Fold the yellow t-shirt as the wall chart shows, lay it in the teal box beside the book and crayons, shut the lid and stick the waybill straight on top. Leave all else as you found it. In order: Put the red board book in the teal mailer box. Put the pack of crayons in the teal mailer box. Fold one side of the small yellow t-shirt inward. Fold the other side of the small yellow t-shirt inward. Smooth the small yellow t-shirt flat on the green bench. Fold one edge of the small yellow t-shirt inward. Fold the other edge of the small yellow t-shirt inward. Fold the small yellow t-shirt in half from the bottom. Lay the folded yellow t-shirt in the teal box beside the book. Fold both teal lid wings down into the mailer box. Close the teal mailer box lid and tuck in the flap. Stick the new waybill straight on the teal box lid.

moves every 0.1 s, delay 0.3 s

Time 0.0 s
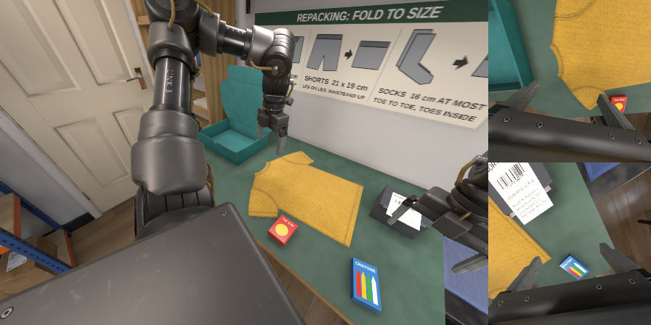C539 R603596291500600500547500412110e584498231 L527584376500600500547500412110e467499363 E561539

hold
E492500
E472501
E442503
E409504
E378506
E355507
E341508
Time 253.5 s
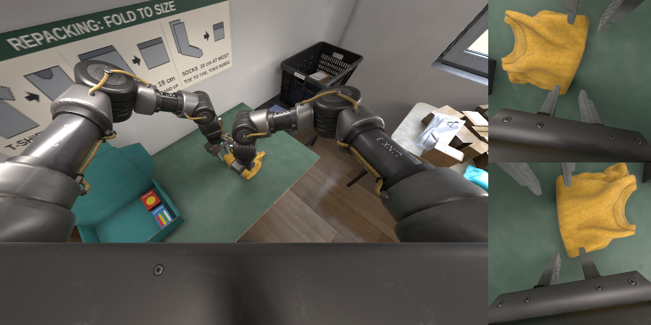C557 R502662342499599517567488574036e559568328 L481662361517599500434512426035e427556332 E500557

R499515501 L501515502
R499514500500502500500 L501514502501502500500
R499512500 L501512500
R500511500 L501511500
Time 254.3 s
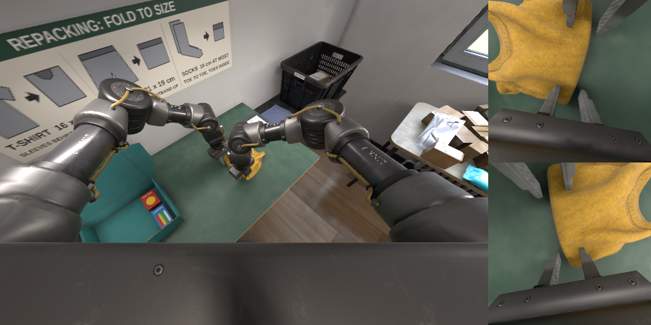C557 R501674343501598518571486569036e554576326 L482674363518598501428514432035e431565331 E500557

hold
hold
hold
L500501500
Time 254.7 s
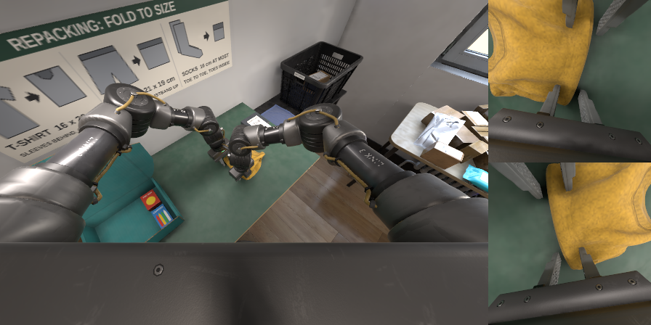C557 R501677343501598518571486569036e553579325 L482677363518598501428514432035e432568331 E500557

R500501500
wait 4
R500501500500500500496 L501501500500500500496
R501501501500500500491 L501501501500500500491
hold
R502500502500500500492 L501501501499500500495
L501501501
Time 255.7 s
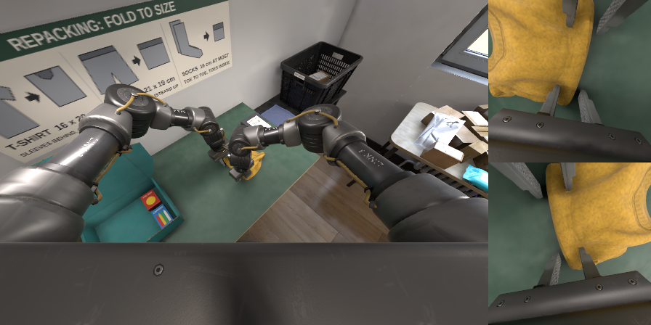C557 R501677343502598518571486569036e553579325 L482677363518598501428514432035e432568331 E500557

R501501501500500500495 L501501501499500500495
R502501501 L501501502
R502501502500500500495 L501501502500500500495
R502501502 L501502501
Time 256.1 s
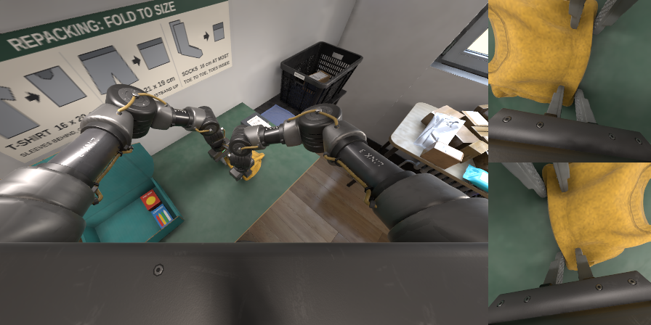C557 R502677343502598519571486569023e553579325 L482677364518598501428514432022e433569331 E500557

R501501502500500501493 L501502501500500500493
R502501502500500500493 L502502502500500500493
R503502503 L502502503
R503502503 L502503503
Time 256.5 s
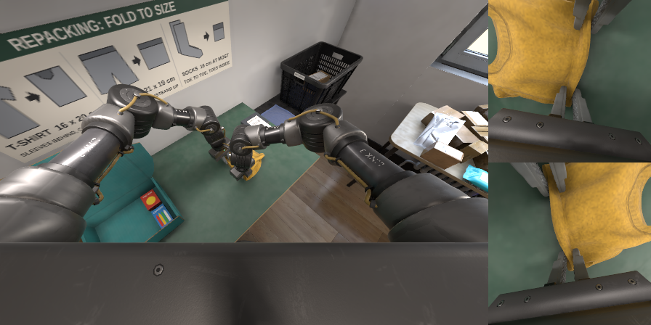C557 R502677344502598519571486569009e554579325 L483677364519598501428514432009e434569331 E500557

R503502503 L502503502
hold
L501502501
hold
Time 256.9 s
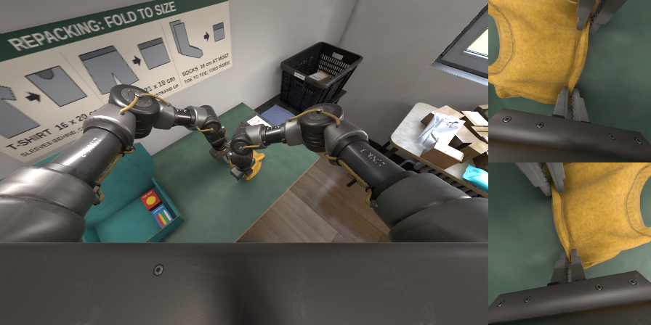C557 R503676345502598519571486569007e555579326 L484676365519598501428514432008e435569331 E500557

hold
R502498502 L502498502
R503493503 L503493503
R504488504 L503489504
R503485504 L503486503
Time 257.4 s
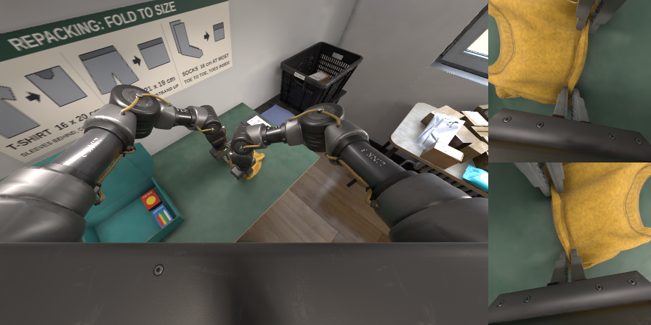C557 R503676345502598519571486569007e555578326 L484676365519598501428514432008e435569331 E500557

R503482503 L503483503
R503480503 L504480503501500500500
R504480503501501499500 L503479503501500499500
R505478503e503483504 L504478503
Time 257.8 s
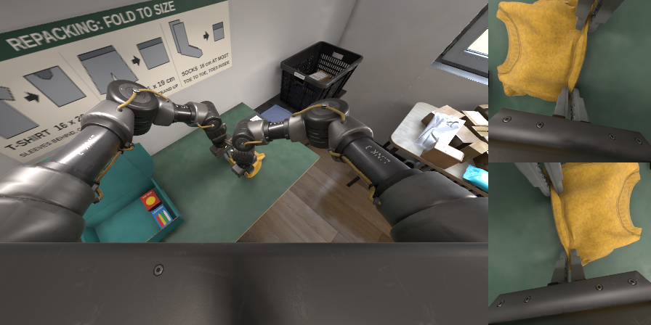C557 R504671346502598519571486569007e557575326 L485671366519598501428514432007e435565331 E500557

R505476503501500499500e502478505 L505476504501499499500
R506473505501499498500e502472506 L507473503502499499500e498479501
R507470505502499498500e500468505 L508469504502499498500e495477502
R508468505503499497500e499463504 L508467503502500497500e493476502
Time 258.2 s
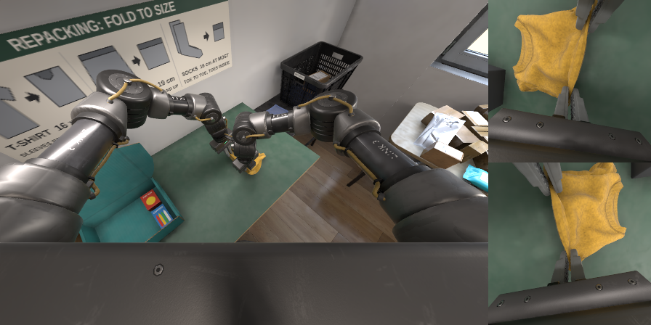C557 R506663347503598520572484568007e558569328 L487663367520598502429516432007e433560332 E500557

R508468503503499497500e497463503 L508469501502499497500
R506470501503499497500e497466502 L507470500503499497500
R504474500503498497500e496474500 L504474498503498497500
R503477499503497497500e494473499 L503476497503497497500
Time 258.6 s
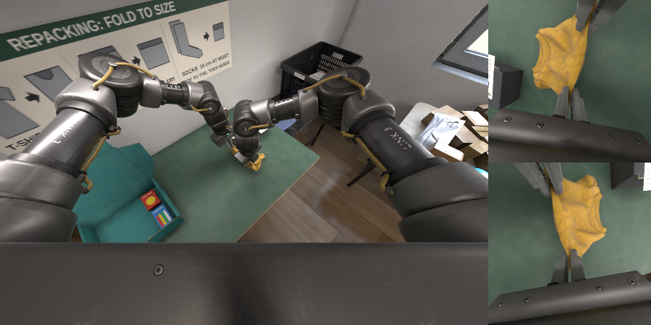C557 R509652349505597523570480568007e558559330 L489652368522597505430519432007e432553333 E500557

R502478498503496497500e492471498 L502478495503496497500
R503480497503494497500e495475498 L501480493504494497500
R503481497503493497500e498480498 L500481492504493497500
R503482497503492497500 L498483490503492497500
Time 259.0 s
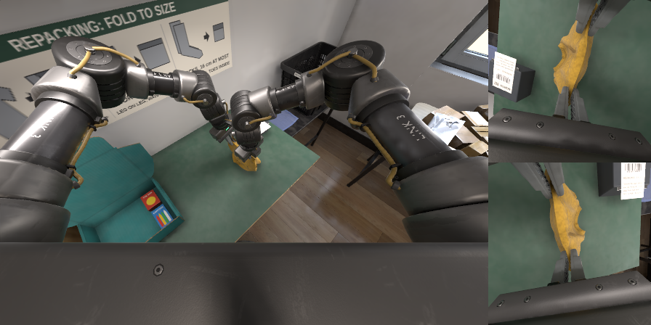C557 R510643349508596527567475570007e557548330 L491643367526596509433525430007e427546332 E500557

R503485496504491496500 L498485489503491497500
R503486496504491497500e497482497 L497486489504491497500
R502492497502494498500e496485497 L498492492503494498500
R501496499501497499500e497490498 L498496496501497499500
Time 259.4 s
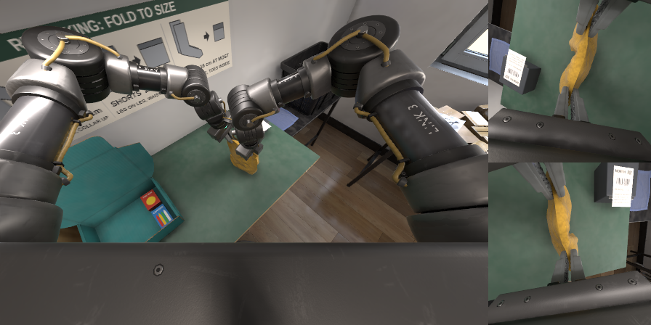C557 R511635347509595531559470575006e556539329 L491635364528595516441530426007e421542331 E500557

Re499499500
hold
hold
hold
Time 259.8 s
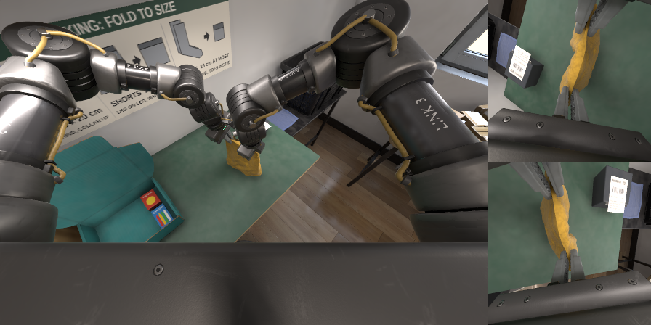C557 R512632347509593535553466578006e555533329 L490632362529593521447534422006e417540331 E500557

L500500499
hold
R500499500 L500501499
R500499500
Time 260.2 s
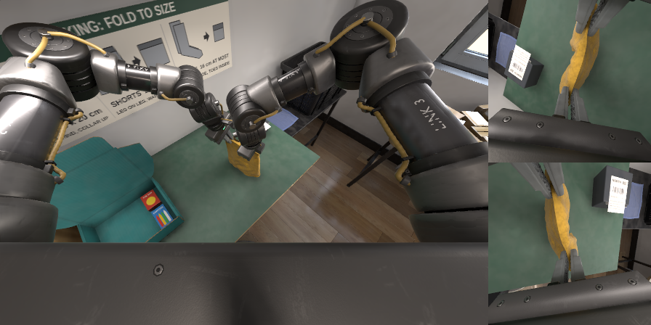C557 R512633347509593535553466578006e555534328 L490633362529593521447534422006e417540330 E500557

L500500499
hold
hold
hold
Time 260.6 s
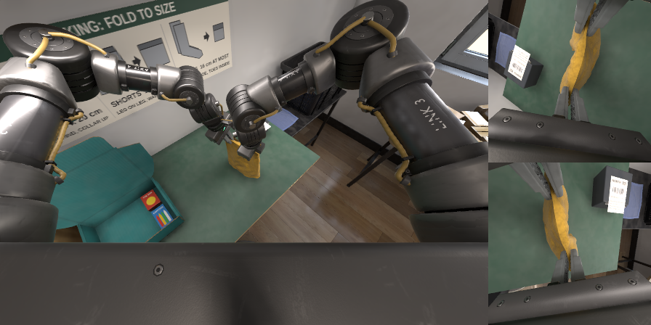C557 R512633347509593535553466578006e555534328 L490633361529593521447534422006e417540330 E500557

hold
hold
hold
hold
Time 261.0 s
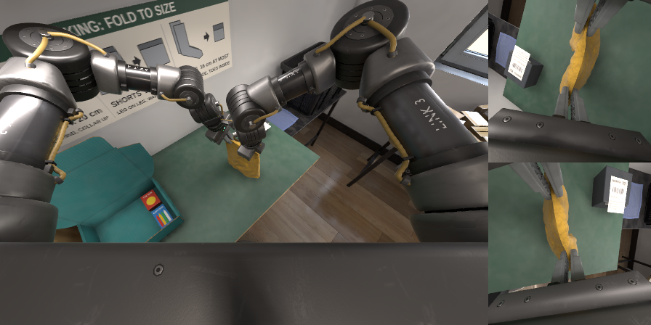C557 R512633347509593535553466578006e555534328 L490633361529593521447534422006e417540330 E500557

hold
hold
hold
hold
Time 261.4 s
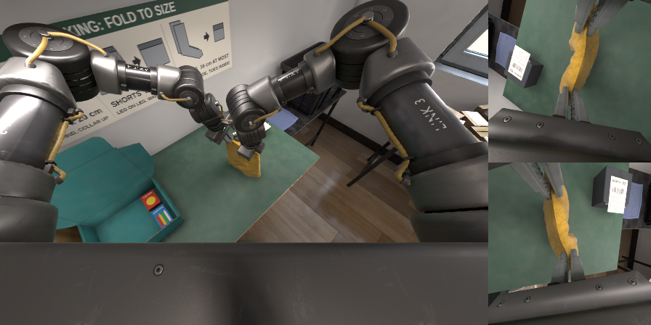C557 R512633347509593535553466578006e555534328 L490633361529593521447534422006e417540330 E500557

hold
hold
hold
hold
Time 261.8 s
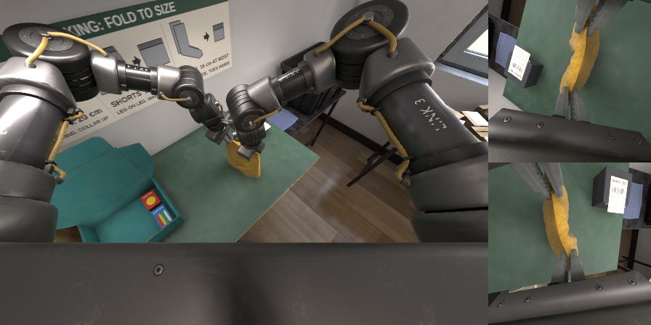C557 R512633347509593535553466578006e555534328 L490633361529593521447534422006e417540330 E500557

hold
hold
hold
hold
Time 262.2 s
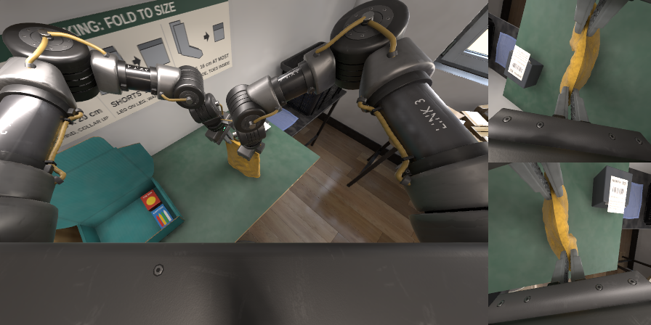C557 R512633347509593535553466578006e555534328 L490633361529593521447534422006e417540330 E500557

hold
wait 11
R502498501501495501500 L501498498501495499500
R505495503502490501500 L501495496501491498500
R507493504503487501500 L501494493501488497500
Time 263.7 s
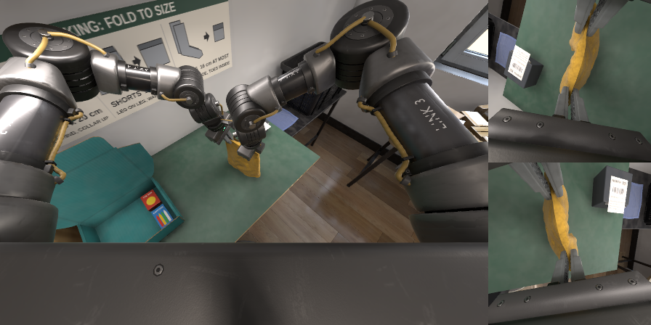C557 R512633347509593535553466578006e555534328 L490633361529593521447534422006e417540330 E500557

R508494503502487501500 L502493492500489497500
R506495502502487501500 L502494491500489498500
R505495502502488501500 L501495492500489498500
R504496501502488501500 L501496491501489498500
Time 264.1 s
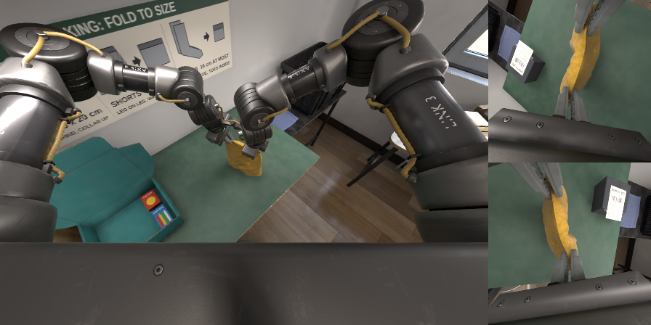C557 R514631348503592538542464584006e561532329 L490631359529592526459536416006e415540330 E500557

R504496499501488501500 L501496490500490498500
R503497498501489501500 L501497489500490498500
R503497497501489501500 L501497489500490498500
R502498496501489502500 L501498488500490499500
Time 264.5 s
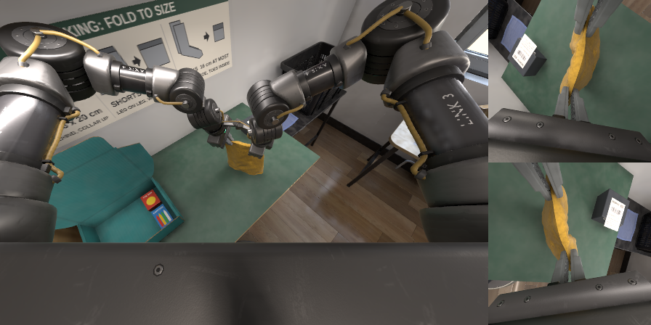C557 R516629348496591540530463588006e567531329 L490630356527591530470537412006e416540330 E500557

R503498496501489502500e518498498 L501498487500490499500
R502498495500490502500 L501498486500491499500
R503498494500490501500 L501498485500491499500e509493501
R501498493500490501500 L501498484499491499500
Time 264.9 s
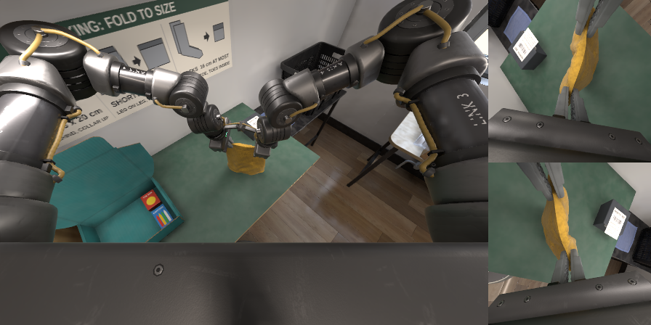C557 R517628347488591540517462591006e574531328 L491629352525591533483538409006e417539330 E500557

R501499493500491501500 L501499484499492499500
R501499495499494501500 L501500489500494500500
hold
hold
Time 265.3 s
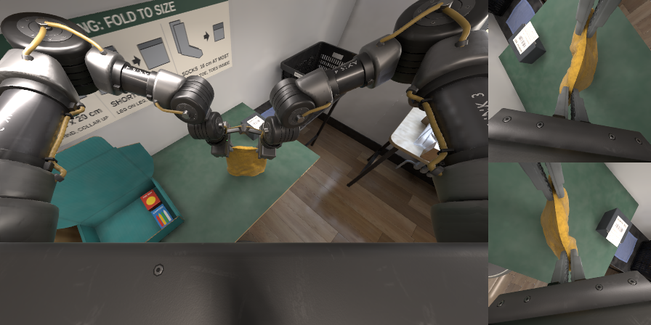C557 R517628345482590538505462592006e580531327 L491628346523591535495537407006e421537331 E500557

L499500500
hold
hold
hold
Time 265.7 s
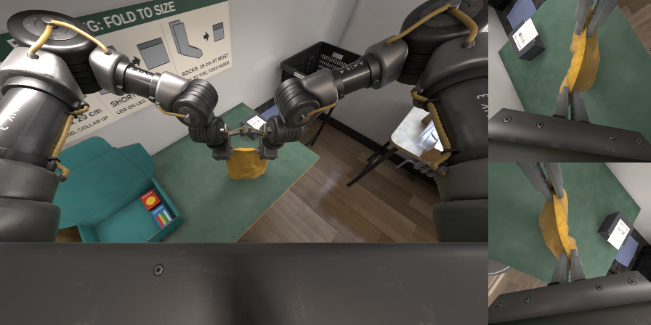C557 R517627344480591537502463593006e583531327 L491628344521591537498538407006e423536331 E500557

R501501500
hold
hold
hold
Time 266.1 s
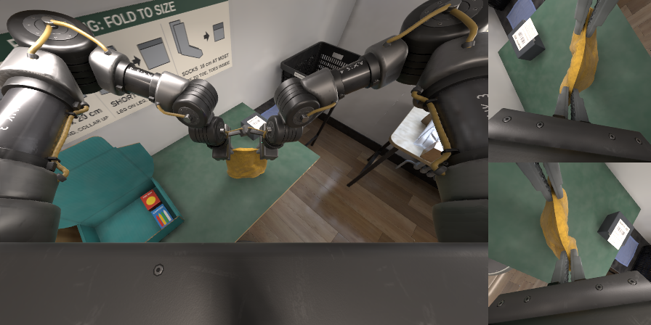C557 R518627344480591537502463593006e583531327 L491628344521591537498538407006e423537331 E500557

L500499500
B494500500
B482500500
B468500500
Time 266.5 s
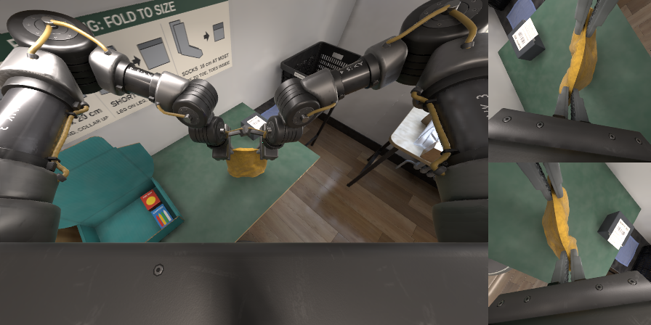C557 R518628344480591537502463593006e583531327 L491628344521591537498538407006e423536331 E500557

L500497495 B456500500
R500496493 B447500500
B439500500
B435500499
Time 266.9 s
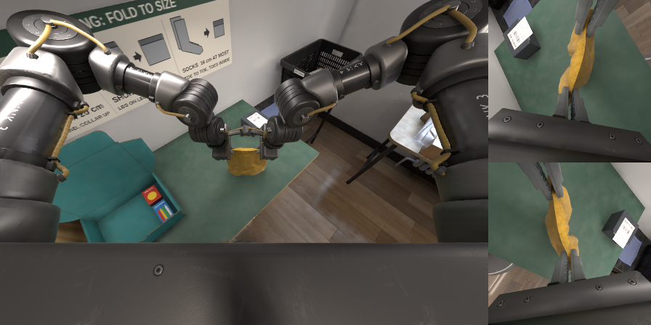C558 R518628343480591536502463593006e583531327 L491628344521591536498537407006e423536331 E500557

B434500499
B438500500
B445500500
B454500500
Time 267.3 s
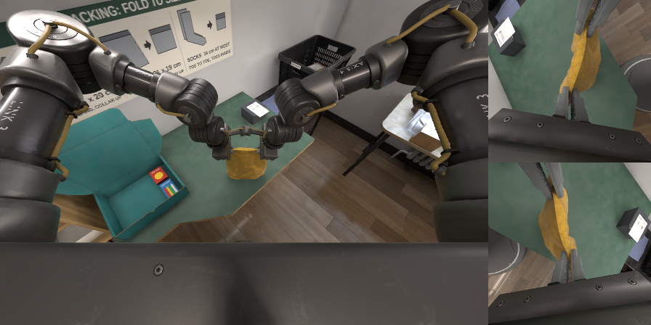C557 R518628344480591537502463593006e583531327 L491628345521591537498538407006e423536331 E500557

B465500500
B479500500
B492500501
B499500507
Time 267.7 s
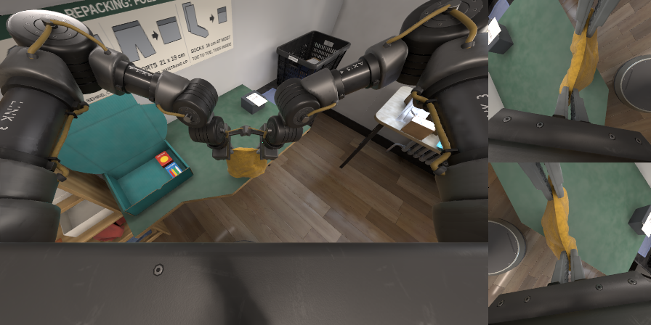C557 R518627345480591537502462593006e583531330 L491627345521590537498538408006e423537334 E500557

B501500519
B501500533
R497499498 L498499498500500499500 B500500545
L497499498 B500500555
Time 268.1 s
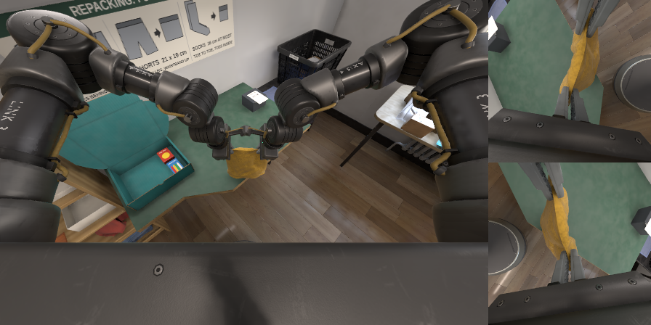C557 R518628344480591537502463593006e583531326 L491628344521591536498538407006e423536330 E500557

R497499499 B500500563
L499500500 B500500570
B500500576
L499500499 B500500580
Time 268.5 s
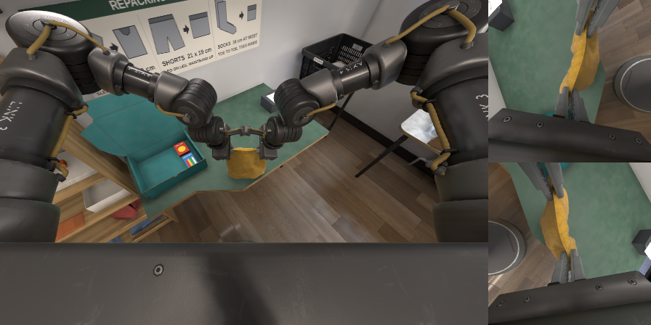C557 R517628344480591537502463593006e585531326 L491627345522591536498538407006e425537333 E500557

B500500582
B500500580
B500500579
R500500500500499500500 B500500575
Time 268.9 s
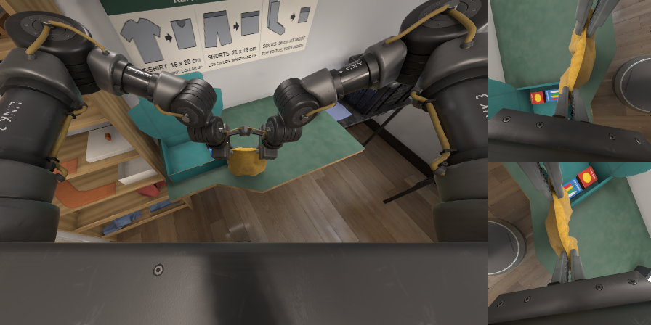C557 R517628344480591537502463593006e583531327 L490628345522591536498538407006e422537331 E500557

R501500500 B500500569
L501499499 B500500561
B500500551
R501500499 L501499500 B500500540
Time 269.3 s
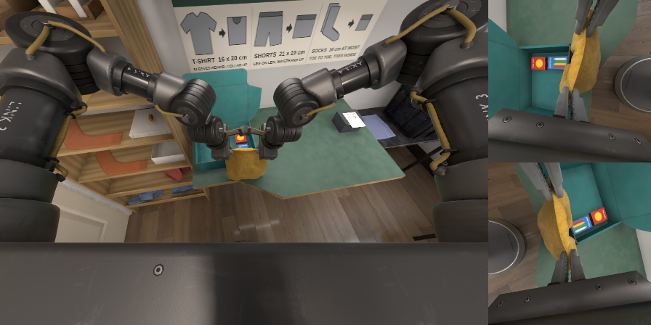C557 R517628344480591537502463593006e586531325 L490628344522591536498538407006e425537333 E500557

L502500500 B500500528
B500500516
R503500500 L503500500
hold
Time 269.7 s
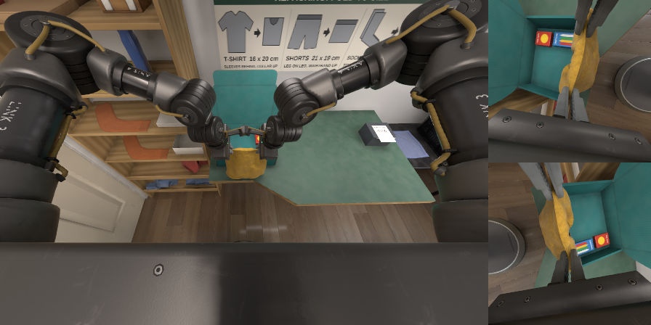C557 R517628344480591537501463593006e585531326 L491628345522591536498538407006e424537332 E500557

hold
R500499499
hold
hold
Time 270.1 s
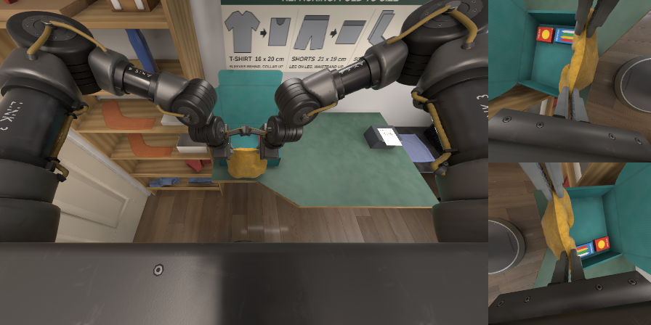C557 R518628344480591537502463593006e583531327 L491628345522591536498538407006e422537331 E500557

hold
hold
hold
hold
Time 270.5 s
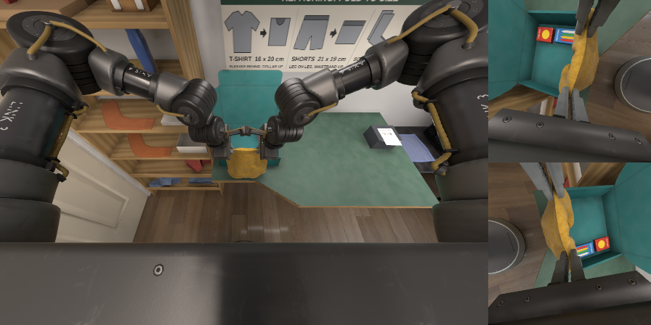C557 R518627344480591537502463593006e584531327 L491628345522591536498538407006e423537331 E500557

hold
hold
hold
R499491500 L499490500
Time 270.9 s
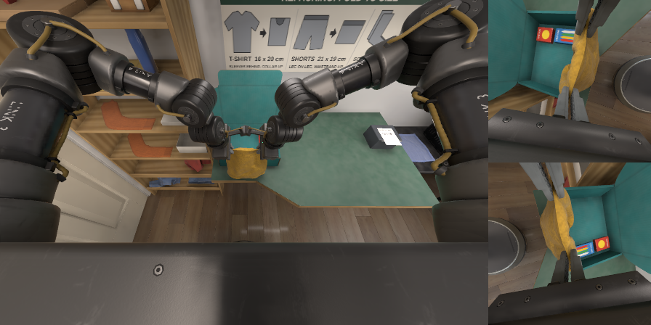C557 R518627344480591537502463593006e583531327 L491628345522591536498538407006e423537331 E500557

R498481500501500500500 L498481500501500500500
R497475501502500499500 L497475501
R497476500502500499500 L496476500502499501500
R495478501502500499500 L496477502502499501500
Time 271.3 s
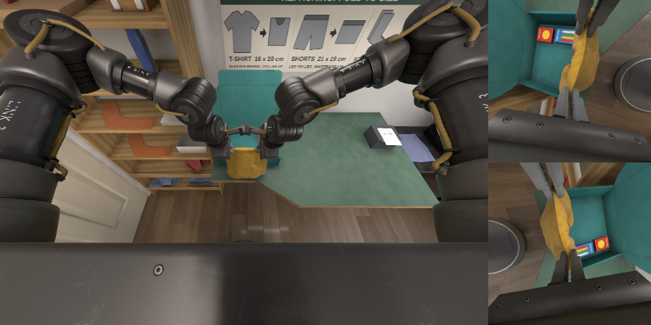C557 R517626344479591537502463593006e583531327 L491626345522591536498538407006e422536331 E500557

R496480503502500499500 L496480502502499501500
R496482504502501499500 L496482503502500501500
R495482505503501499500 L495482504503500501500
R494483508503500499500 L495482508503500501500
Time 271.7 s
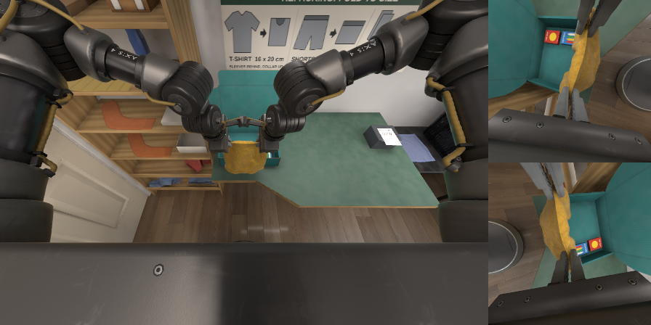C557 R516616345481590540501460592006e581522325 L489616345521590539499540408006e421527329 E500557

R493483513504500499500e493486496 L494483512503499501500
R493484520504500500500e494489497 L493485520504499501500e492489495
R493486525505501500500 L493486526505499501500e491492496
R494489530505500499500 L493489531505500501500e491497497
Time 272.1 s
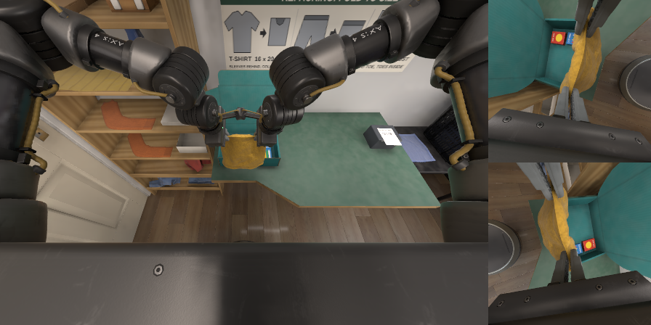C557 R514610347482589543501457590006e579518324 L488610348520589542498543410006e420523328 E500557

R495492531505500499500 L495492532505500500500e493500498
R496496532505500499500 L495496532505499500500e495504500
R498499532504501500500 L497499532505499500500e498507502
R498502534504501500500 L498502534504500501500
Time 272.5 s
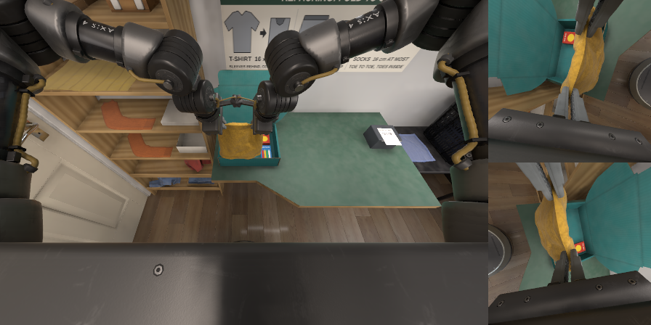C557 R512605357483586548501452587006e577515323 L485605358518586547498548412006e417521326 E500557

R498502536505500500500 L499503536504500501500
R499504537505500499500 L499503537504500501500
R499503537505500499500 L499503536505499500500
R500504534504501500500 L499504534505499500500
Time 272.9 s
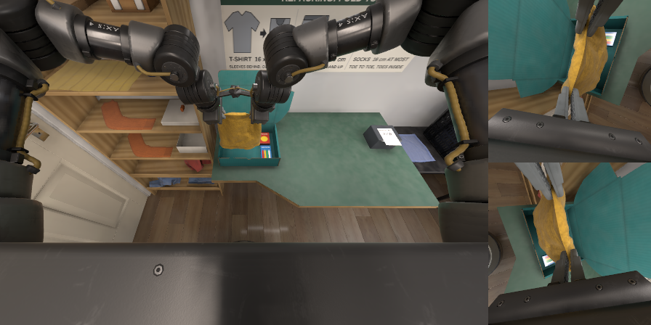C557 R511605370484584552502447585006e576517324 L484605370518584552498553415006e416523327 E500557

R500504531504500500500e493509503 L499505531504499500500
R500506528504500500500 L500506528504500500500e506508503
R500508526503500499500 L501508526503500501500
R500512524503501499500 L501511525503500501500
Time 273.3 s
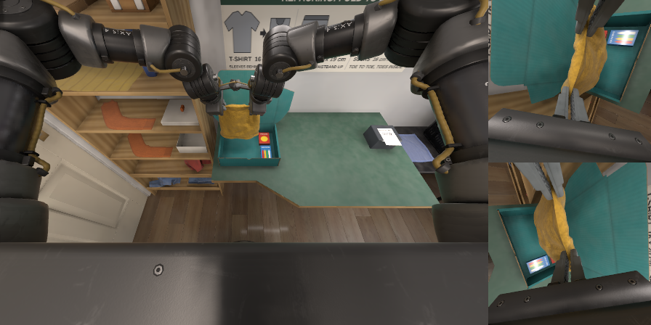C557 R511607383485581557502443582006e574522326 L484607384517581557499558418006e417528328 E500557

R500513524 L500513524503499501500
R500516523503501500500 L500516522503499500500
R500517521 L500517520
R500517517502500500500 L500517518502500500500
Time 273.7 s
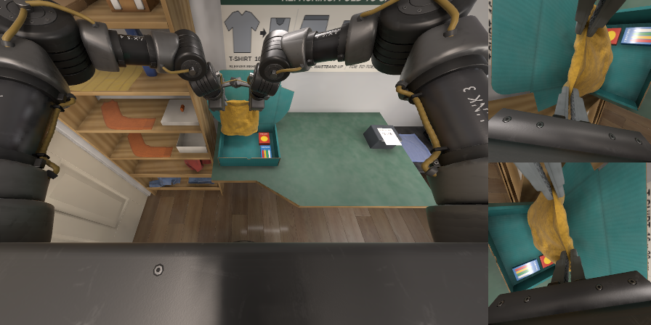C557 R511610394486579560501439580006e571526327 L484610394516579559498560420006e421531330 E500557

R500516514 L500516515
R500515511501500500500 L500515511
R500514509 L500514509
R500513508 L500514508
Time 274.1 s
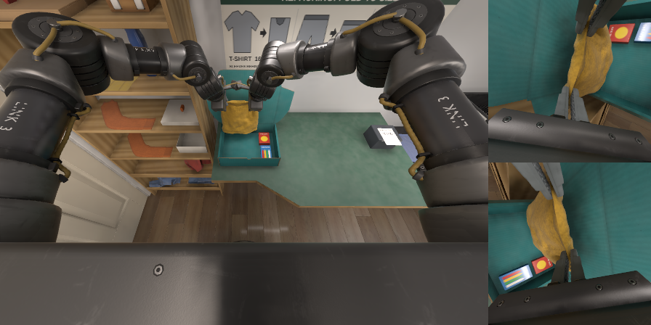C557 R511616401487577562501438578006e568533329 L485616402515577562498562422006e424537331 E500557

R500513507 L500514507
R500514506 L500513506
R500513505e493509501 L500513505e506507502
R500513504 L500513504
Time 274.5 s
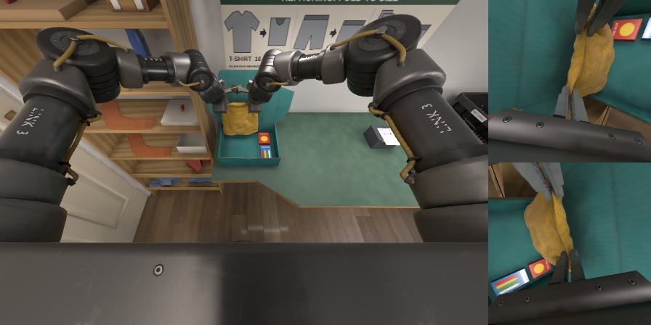C557 R511622405487577562501437578006e566539330 L485622406515577562498563422006e426542332 E500557

R500512503 L499511503
R500508501 L499508501
hold
hold
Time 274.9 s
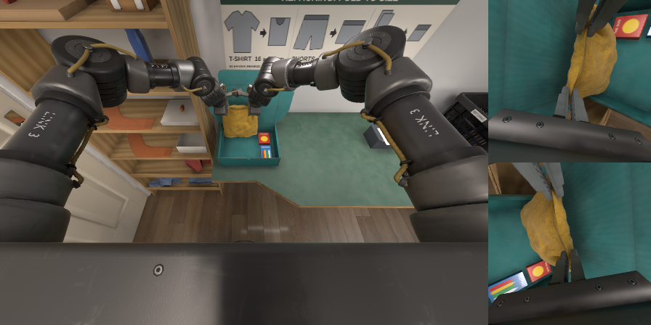C557 R511627407487577562502437578006e564543330 L485627408515577562498563422006e428546332 E500557

hold
hold
hold
hold
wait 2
